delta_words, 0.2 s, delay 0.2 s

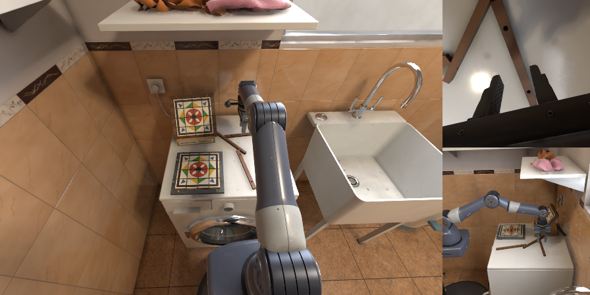R 114 645 716, 0 100 0, -11 0 99, 40. Base. Camera 711, 0 75 66, 100 0 0

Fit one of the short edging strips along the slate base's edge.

R down 26 away 4 ccw 2 close 14 B500500500
